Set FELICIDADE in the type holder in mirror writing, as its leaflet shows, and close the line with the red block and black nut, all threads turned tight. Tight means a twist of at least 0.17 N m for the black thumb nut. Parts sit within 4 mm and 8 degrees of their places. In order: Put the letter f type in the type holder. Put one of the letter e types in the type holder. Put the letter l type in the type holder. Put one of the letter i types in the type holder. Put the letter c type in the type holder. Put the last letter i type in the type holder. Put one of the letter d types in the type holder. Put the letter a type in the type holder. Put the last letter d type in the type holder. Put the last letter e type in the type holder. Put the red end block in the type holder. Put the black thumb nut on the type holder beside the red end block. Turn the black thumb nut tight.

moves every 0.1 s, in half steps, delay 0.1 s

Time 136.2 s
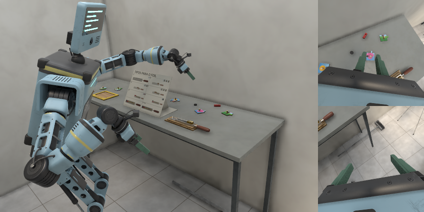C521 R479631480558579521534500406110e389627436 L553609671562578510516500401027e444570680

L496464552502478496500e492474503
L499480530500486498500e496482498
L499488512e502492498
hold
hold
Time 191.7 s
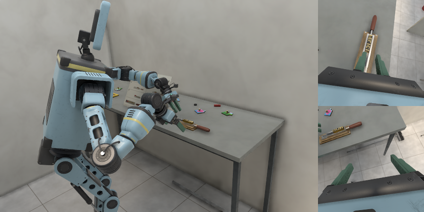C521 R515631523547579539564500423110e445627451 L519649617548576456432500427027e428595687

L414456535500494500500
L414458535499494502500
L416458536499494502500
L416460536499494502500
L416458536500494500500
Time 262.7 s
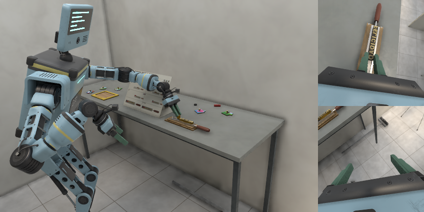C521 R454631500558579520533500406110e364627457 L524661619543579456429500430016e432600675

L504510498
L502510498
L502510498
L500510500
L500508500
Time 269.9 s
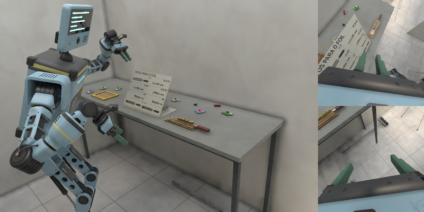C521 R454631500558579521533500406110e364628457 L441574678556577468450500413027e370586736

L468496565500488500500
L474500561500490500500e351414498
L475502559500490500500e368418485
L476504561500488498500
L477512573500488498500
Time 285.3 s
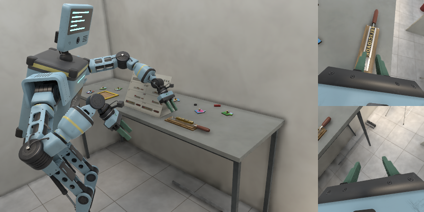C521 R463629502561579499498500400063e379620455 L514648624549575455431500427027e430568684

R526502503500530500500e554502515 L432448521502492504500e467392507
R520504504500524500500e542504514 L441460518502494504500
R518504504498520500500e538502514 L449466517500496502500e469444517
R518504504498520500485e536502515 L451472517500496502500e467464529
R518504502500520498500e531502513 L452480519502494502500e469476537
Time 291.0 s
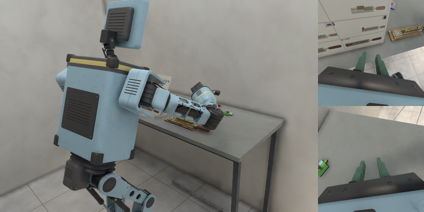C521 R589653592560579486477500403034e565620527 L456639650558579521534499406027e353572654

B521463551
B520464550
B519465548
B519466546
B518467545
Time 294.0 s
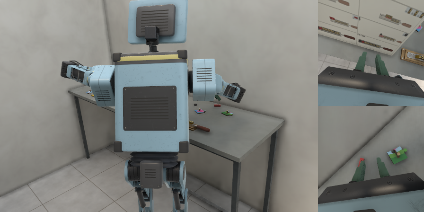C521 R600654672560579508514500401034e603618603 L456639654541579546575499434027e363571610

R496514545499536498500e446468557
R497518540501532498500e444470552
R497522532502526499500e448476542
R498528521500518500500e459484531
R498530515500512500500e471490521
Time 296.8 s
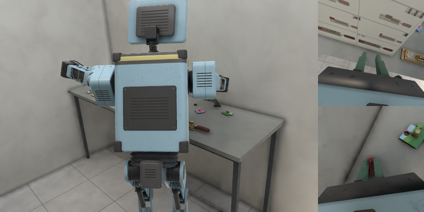C521 R603670682560579488480500402017e589610616 L456639654541579546575499434027e363571610

R498460499500498500500
R493432496500492500500e534462494
R485420490500486500500e543450492
R472432481500476500500e546456485
R459458474498468501500e544464479
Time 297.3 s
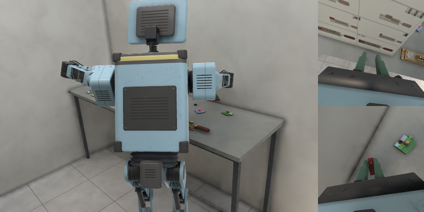C521 R599654680561579495491501400017e598601614 L456639654541579546575499434027e363572610

R454482472498464501500e538476479
R454494472498462501500
R454498472500462500500
R454500472500462500500
R454502472498462501500
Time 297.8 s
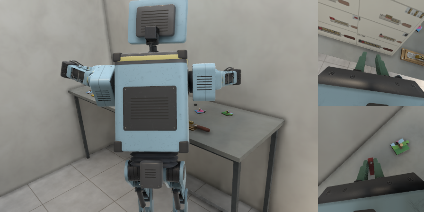C521 R587651673560578517526500404017e606597609 L456639654541579546575499434027e363572610

R455500473498462501500
R455500473500462500500
R455500473501462502500
R454500472499462502500
R455498473498462501500
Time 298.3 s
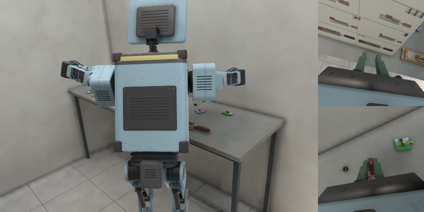C521 R575651665550579536558500419017e611597605 L456639654541579546575499434027e363572610

R455498473500462500500
R453500474500462500500e510492491
R454500472500462500500e507490494
R454498472500462500500
R455500473498462501500
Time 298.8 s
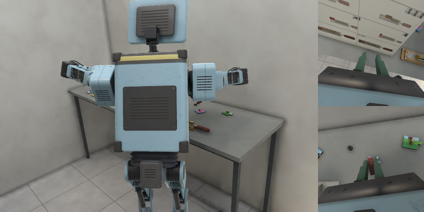C521 R562651658534579551583500445017e614596602 L456639654541579546575499434027e363572610

R455498473499462502500
R455500473501462502500
R455500473500462500500
R453500474500462500500
R452498472500462500500
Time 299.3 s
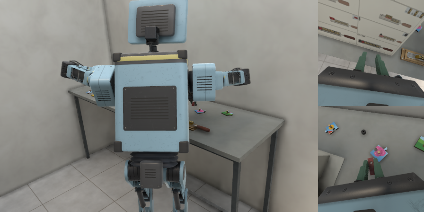C521 R550650651514579560597500477017e615596600 L456639654541579546575499434027e363572610

R454500472500462500500e505492496
R454500472498462501500e505500494
R455498473498462501500
R455500473500462500500
R455498473501460502500
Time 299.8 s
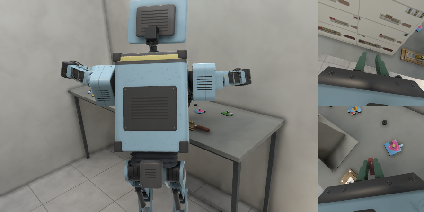C521 R537650644493579561599499512017e616596599 L456639654541579546575499434027e363571610

R454500472501462502500
R454500472500462500500
R452500472498462501500
R455498473498462501500e496488507
R455498473500462500500e495486510
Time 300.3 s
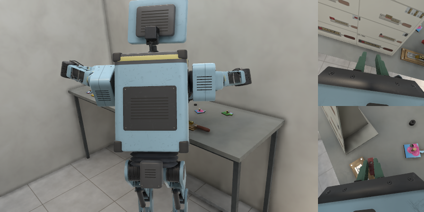C521 R525650637472579554589500546017e616595600 L456639654541579546575499434027e363572610

R460502476500466500500e495490510
R467504480500472500500
R473506485500476500500
R477510486500480500500
R482518489498486501500
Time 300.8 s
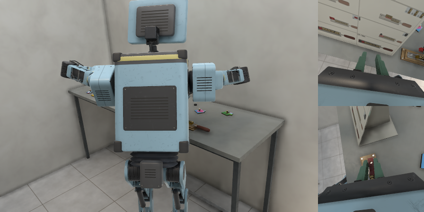C521 R516651632459579546574499567017e614594602 L456639654541579546575499434027e363571610

R487524491499490502500
R493518496501494502500
hold
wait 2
R500502500
R500506500
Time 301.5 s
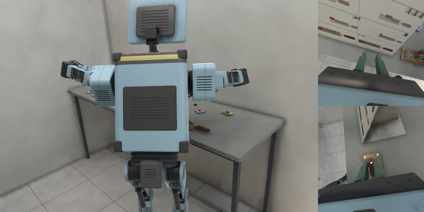C521 R514655631456579543571500571017e613597602 L456639654541579546575499434027e363571610

R500510500
R498512501
R498512501499502498500
R498512501
R498510501
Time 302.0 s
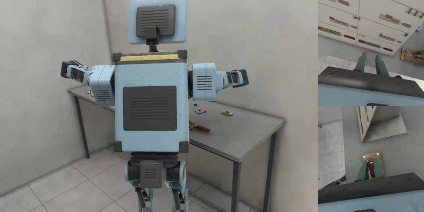C521 R514658631457579544571500570017e612599603 L456639654541579546575499434027e363571610

R498510499e497502503
R499512498e499502502
R500510500
R500510500
R500510500
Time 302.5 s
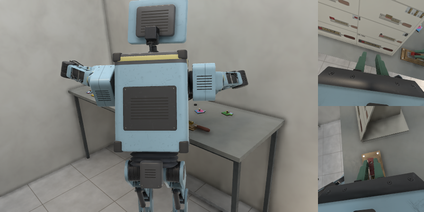C521 R514661631457579544571500570017e612600603 L456639654541579546575499434027e363572610

R500512500
R500510500
R500510500
R500510500
R500510500
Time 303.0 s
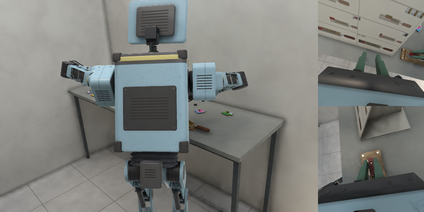C521 R514663631457579544571500570017e611603603 L456639654541579546575499434027e363572610

R500510500
R500508500
R500506500
R500502500
hold
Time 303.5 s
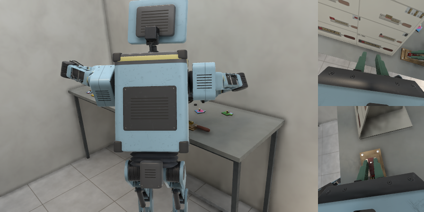C521 R514666631457579544571500570017e611604602 L456639654541579546575499434027e363572610

hold
R500500500500500500514
hold
hold
hold
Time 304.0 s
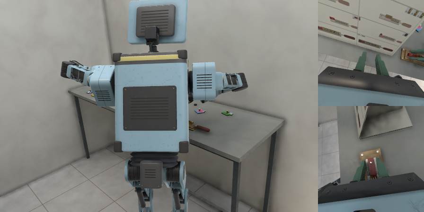C521 R514666631457579544571500570031e611604602 L456639654541579546575499434027e363572610

R500492500
R501476502
R512460511497496497500e507454504
R528450525491488492500e515422502
R543458542488482487506e516408499
R555482553484476482500e510418499
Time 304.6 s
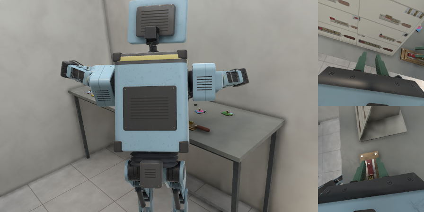C521 R517657634458582538567500574031e614590603 L456639654541579546575499434027e363572610

R560498564484472480509
R562506570485472477500
R562508572485472477500
R561508576487472477500
R561508582490472478500
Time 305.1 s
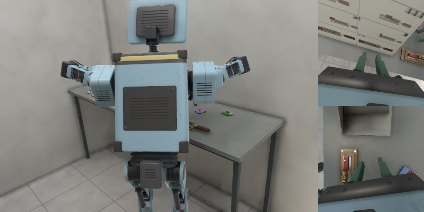C521 R534656652468593517547500588040e611578606 L456639654541579546575499434027e363572610

R558510585490474478500
R557510590492476479503
R553508591494476479500
R554506593496476478500
R551510591496478478500
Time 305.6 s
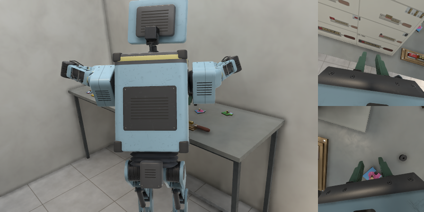C521 R549658676484599504526500597043e599581616 L456639654541579546575499434027e363572610

R547512584496480480500
R539516572497484484500
R531522556501488487500
R521530536502492491500
R512526519502494493500
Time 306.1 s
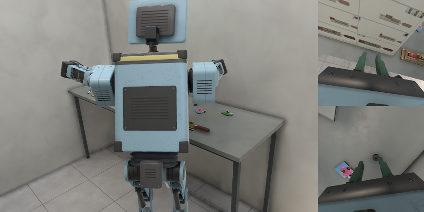C521 R560663694498600499511501599043e582588624 L456639654541579546575499434027e363572610

R506514507
hold
hold
hold
R497510503
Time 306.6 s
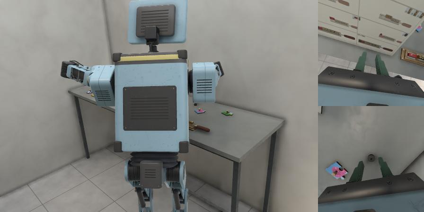C521 R561666695500600500509500600043e581589624 L456639654541579546575499434027e363572610

R497518503
R497522503
R499518502
R498518501
R500514500
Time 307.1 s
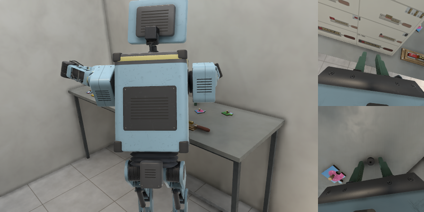C521 R560671696500600500509500600043e578593625 L456639654541579546575499434027e363572610

R500508500
hold
hold
R500500500500500500471
hold
hold
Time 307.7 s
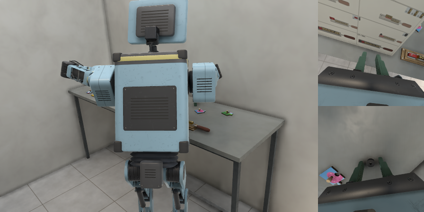C521 R560672696500600500509500600031e578594625 L456639654541579546575499434027e363572610

hold
hold
hold
hold
R500500500500500500490
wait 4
R500482500
R501462498
R502434491500496500500e527450494
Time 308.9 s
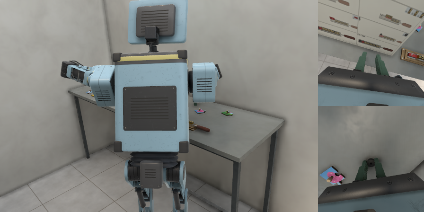C521 R560669696500600500509500600022e580591625 L456639654541579546575499434027e363572610

R504422478498492501500e540438486
R505428453498482501500
R508450425498474501500
R507472410498468501500
R503492403498464501500
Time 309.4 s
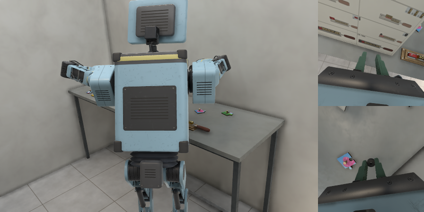C521 R561652684500600501494499600022e597577617 L456639654541579546575499434027e363571610

R488504399498462501500
R472504402498462501500
R453506409498464501500e522486481
R438506416498466501500
R426504424498468501500
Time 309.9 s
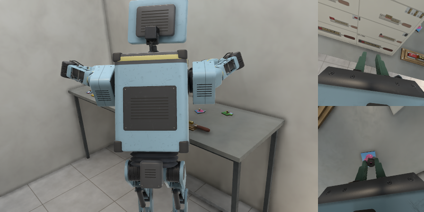C521 R554653659500600500461500592022e606573610 L456639654541579546575499434027e363572610

R418502432500470500500
R414502439500472500500
R412504442498474501500e453494532
R416504445498478501500
R420506448501478502500
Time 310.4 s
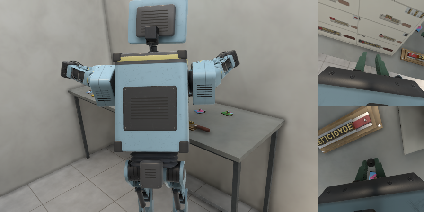C521 R531654642500600500438501579022e596572617 L456639654541579546575499434027e363572610

R433510457501482502500
R447514467500486500500
R462520478500490500500
R477524486500492500500
R490518493
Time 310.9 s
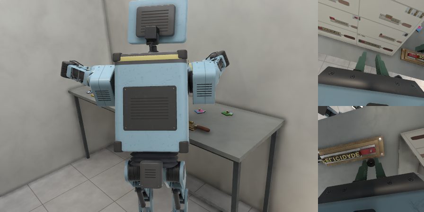C521 R516658632500600500428500570022e586575622 L456639654541579546575499434027e363572610

hold
R500500500
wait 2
R498502499
R494506495
R493508496
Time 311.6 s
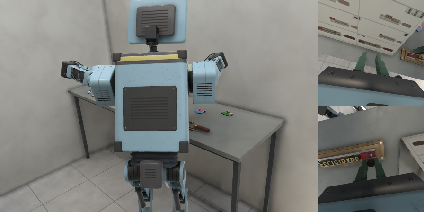C521 R515660632500600500427500569022e585576623 L456639654541579546575499434027e363572610

R493508496
R493508496
R492508494501500502500
R494508495
R497508497
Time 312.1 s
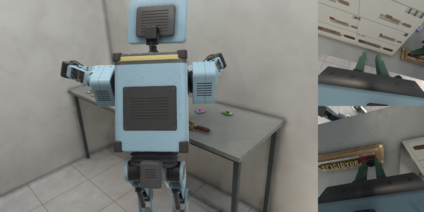C521 R513662630500600500427500569022e584578623 L456639654541579546575499434027e363572610

R498508499
R498506501
R500506500
R500506500
R500506500
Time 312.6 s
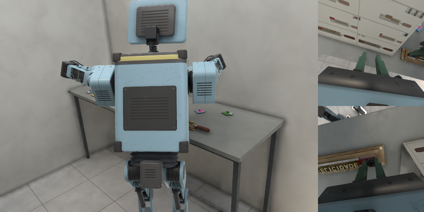C521 R513664630500600500427500569022e583579624 L456639654541579546575499434027e363572610

R500500500
hold
hold
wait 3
R500500500500544500500
R500500500500588500500
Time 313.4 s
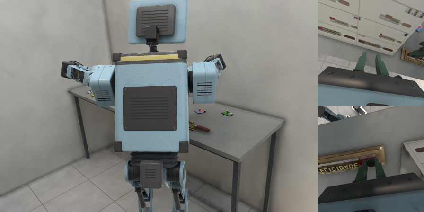C521 R513664630500600500436500577022e583579624 L456639654541579546575499434027e363572610

R500500500500606500500e504508499
R500500500500606500500
R500500500500606500500
R500500500502606499500e504508499
R500500500502606499500
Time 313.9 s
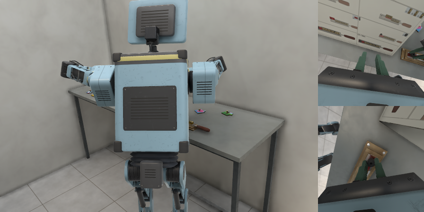C521 R513664630499600500528500596022e585582623 L456639654541579546575499434027e363572610

R500500500502608499500
R500500500500608500500e502510499
R499500498500606500500
R499500498502606499500
R499500498502606499500e499510498
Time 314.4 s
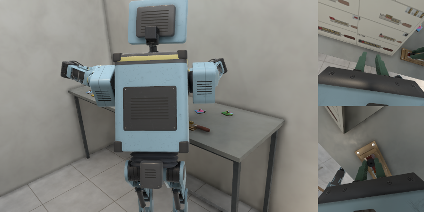C521 R513664630499600500596501529022e586585623 L456639654541579546575499434027e363572610

R500500500500608500500
R498500501500606500500
R498500501500606500500e500512500
R498500501500602500500
R498500501500578500500
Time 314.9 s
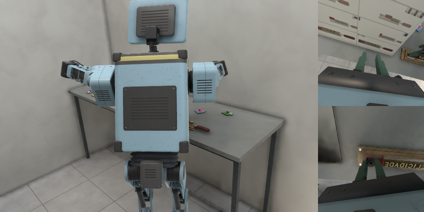C521 R513664630499600501578501438022e587588622 L456639654541579546575499434027e363572610

R498500501500552500500
R498500501500538500500
R498500501500534500500
R498500501500534500500e496498501
R498500501500532500510
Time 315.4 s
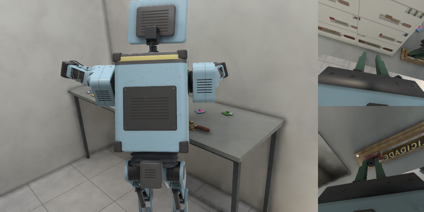C521 R513664630499600500548501412022e587590622 L456639654541579546575499434027e363572610

R496500501500522500509
R498500501
hold
hold
hold
R500500500500492500500
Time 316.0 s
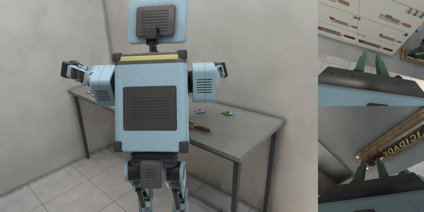C521 R513664630499600500539501408031e587590622 L456639654541579546575499434027e363572610

R500500500500454500500
R500502500500414500500
R500502500500394500500e495484504
R500502500500396500500
R500500500500420500500
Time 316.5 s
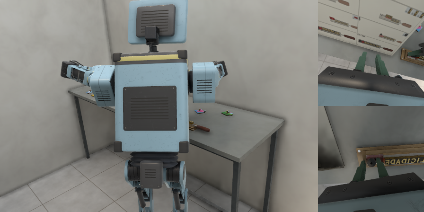C521 R513664630499600501590501456031e586587623 L456639654541579546575499434027e363572610

R500500500500448500500
R500500500500460500500
R500500500500464500500
R500500500500464500500
R500500500500460500500e496490501
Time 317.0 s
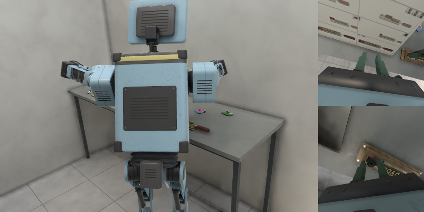C521 R513664630499600501600501496031e586587623 L456639654541579546575499434027e363572610

R500500500500434500500
R500500500498406501500
R501502498498394501500
R502500499500390500500e492484502
R500500500500388500500
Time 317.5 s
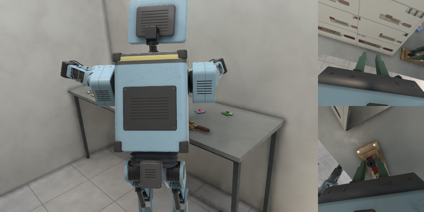C521 R513664630499600500571500571031e585583623 L456639654541579546575499434027e363571610

R498500501500390500500
R500500500500392500500
R502500499498390501500e496486501
R502500499498388501500
R500500500500390500500
